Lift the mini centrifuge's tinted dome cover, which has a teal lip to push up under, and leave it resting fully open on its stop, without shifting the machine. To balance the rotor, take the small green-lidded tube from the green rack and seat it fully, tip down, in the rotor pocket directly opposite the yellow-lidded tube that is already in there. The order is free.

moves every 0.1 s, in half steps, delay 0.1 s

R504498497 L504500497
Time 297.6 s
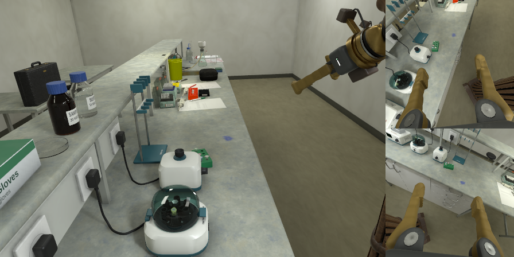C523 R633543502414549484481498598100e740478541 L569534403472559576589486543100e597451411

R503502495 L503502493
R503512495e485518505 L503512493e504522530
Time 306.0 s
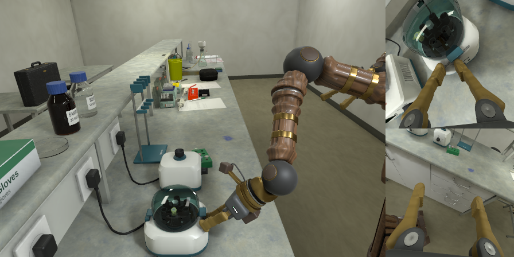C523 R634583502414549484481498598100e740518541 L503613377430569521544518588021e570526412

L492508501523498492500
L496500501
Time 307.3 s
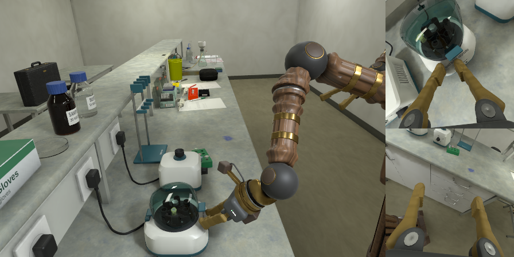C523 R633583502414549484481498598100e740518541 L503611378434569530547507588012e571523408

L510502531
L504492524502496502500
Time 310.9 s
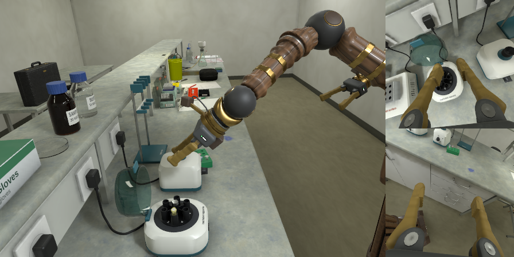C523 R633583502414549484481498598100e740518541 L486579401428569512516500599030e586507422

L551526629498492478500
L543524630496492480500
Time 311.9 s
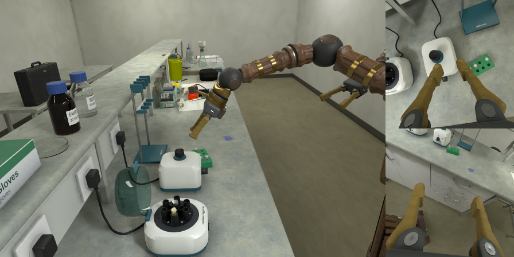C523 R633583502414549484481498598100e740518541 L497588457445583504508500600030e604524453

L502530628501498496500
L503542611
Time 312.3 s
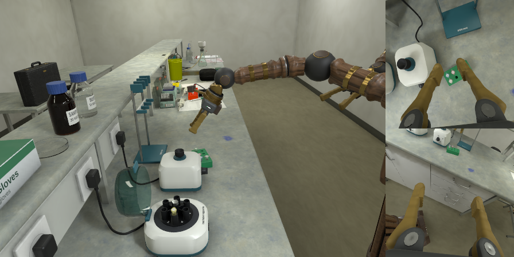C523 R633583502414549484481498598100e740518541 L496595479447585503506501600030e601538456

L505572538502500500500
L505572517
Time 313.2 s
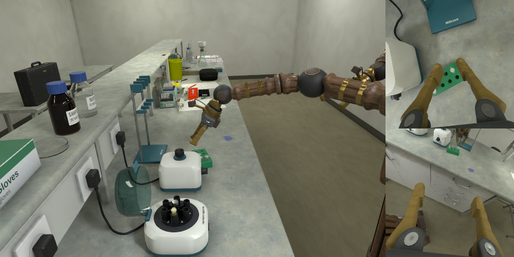C523 R633583502414549484481498598100e740518541 L496610485447585503506500600030e598549456

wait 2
L511506492502500500496
L513518492
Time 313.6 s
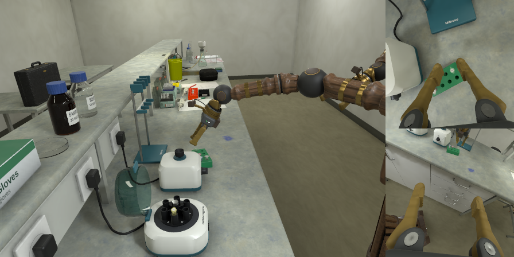C523 R633583502414549484481498598100e740518541 L496610485447585503506500600030e598549456

L515526493
L513528493
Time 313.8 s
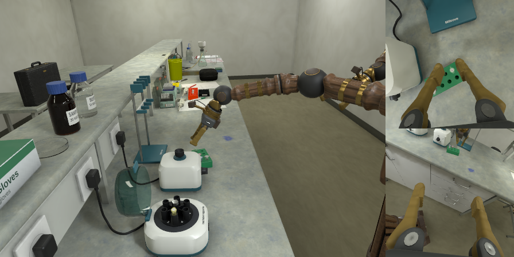C523 R633583502414549484481498598100e740518541 L496611485447585503506500600026e598549456

L511524494
L511522492
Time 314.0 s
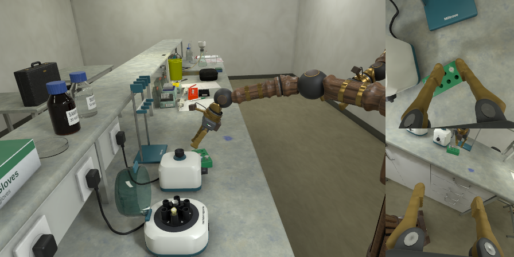C523 R633583502414549484481498598100e740518541 L496614485447585503506500600026e598550456

L509518492
L509516492
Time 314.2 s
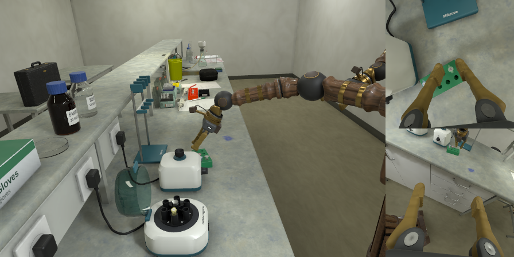C523 R633583502414549484481498598100e740518541 L497617485447585503506500600026e598552456

hold
L507502493
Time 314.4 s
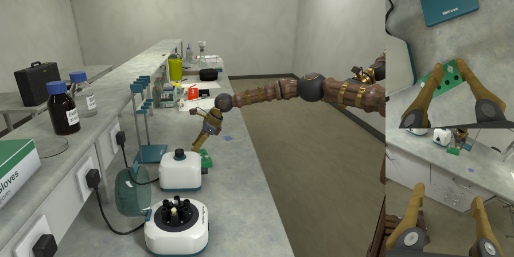C523 R633583502414549484481498598100e740518541 L497619485447585503506500600026e598553456

hold
hold
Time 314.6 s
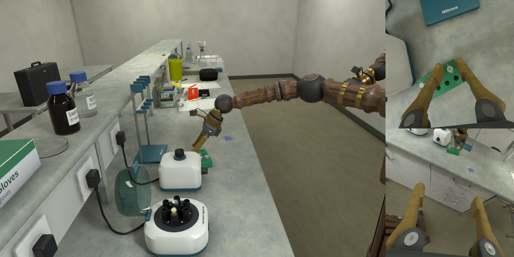C523 R633583502414549484481498598100e740518541 L497619485447585503506500600026e598553456

hold
L509494494500500500483
hold
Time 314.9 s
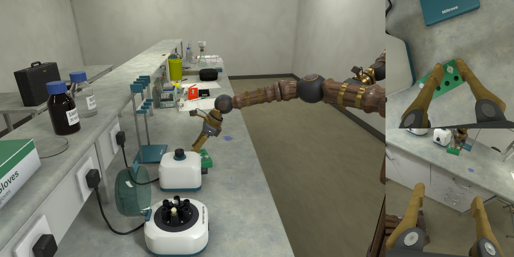C523 R633583502414549484481498598100e740518541 L497619485447585503506500600026e598553456

hold
L507496493
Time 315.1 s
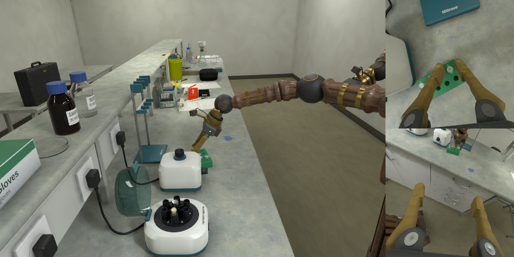C523 R633583502414549484481498598100e740518541 L497619485447585503506501600012e598554456

hold
hold
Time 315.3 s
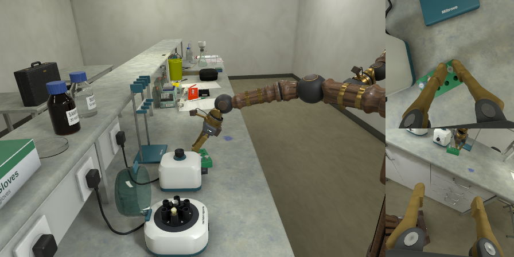C523 R633583502414549484481498598100e740518541 L497619485447585503506501600012e598554456

L508488490
L508476490
L509460492
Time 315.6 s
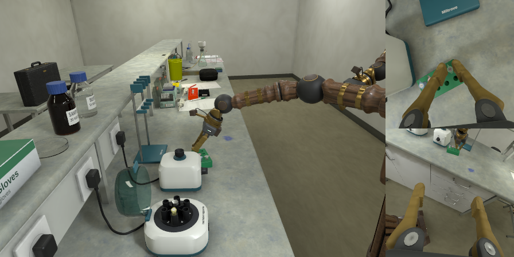C523 R633583502414549484481498598100e740518541 L497619485447585503506501600012e598553456

L507446493
L507442493
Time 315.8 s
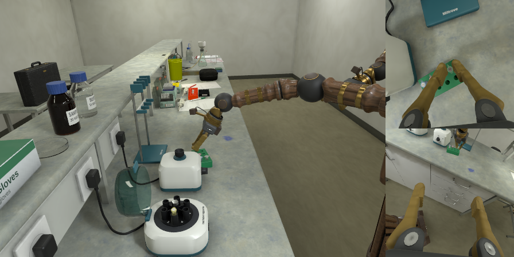C523 R633583502414549484481498598100e740518541 L497617485447585503506501600012e598552456

L506448491
L506462491
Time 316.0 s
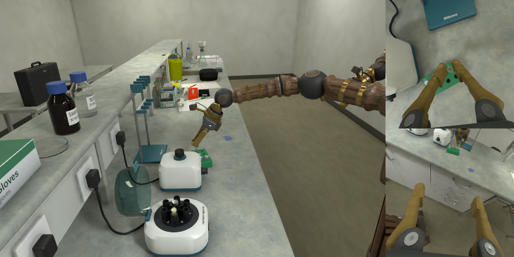C523 R633583502414549484481498598100e740518541 L497613485447585503506501600012e599550456

L508476490
hold
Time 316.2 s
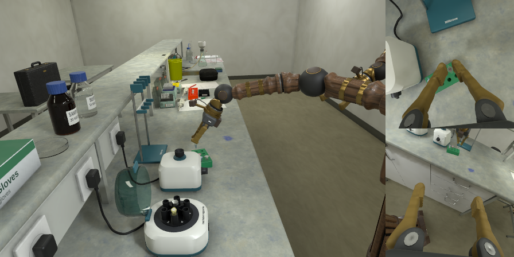C523 R633583502414549484481498598100e740518541 L497609485447585503506501600012e599548456

hold
hold
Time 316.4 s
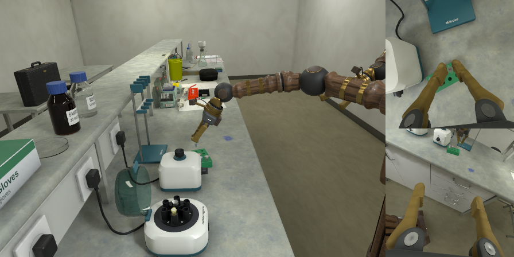C523 R633583502414549484481498598100e740518541 L497608485447585503506501600012e600547457

L507476495
L506452491
